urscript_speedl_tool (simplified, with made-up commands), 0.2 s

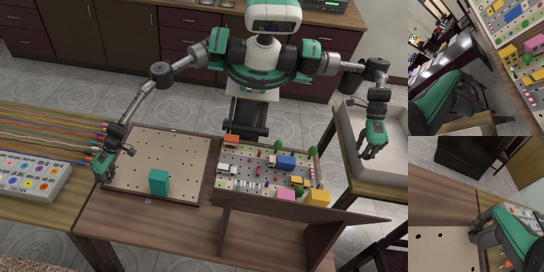R -339 945 620, 2 100 3, -65 4 -76, 9, tips 15 33 125, 24 56 126, 6 57 126, -10 40 66, -21 39 59. L 643 766 659, 0 100 0, 1 0 100, 25, tips 15 -27 124, 24 -67 125, 7 -67 125, -10 -40 66, -22 -39 60. Base. Camera 1790, 4 73 68, 100 -5 0

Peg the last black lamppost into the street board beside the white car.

right: speedl(in_tool([0.000, 0.000, 0.000, 0.00, 0.00, 0.00]), a=5)
right: rq_move(255)
right: set_thumb([0.000, 0.036, -0.008])
right: set_index([-0.004, 0.004, -0.003])
right: set_middle([0.000, -0.028, -0.005])
right: set_ring([0.000, 0.000, -0.006])
right: set_little([0.000, 0.000, 0.000])
left: speedl(in_tool([0.000, 0.000, 0.000, 0.00, 0.00, 0.00]), a=5)
left: rq_move(186)
left: set_thumb([0.000, 0.000, 0.000])
left: set_index([0.000, 0.000, 0.000])
left: set_middle([0.000, 0.000, 0.000])
left: set_ring([0.000, 0.000, 0.000])
left: set_little([0.000, 0.000, 0.000])
set_base([0.000, 0.000, 0.00])
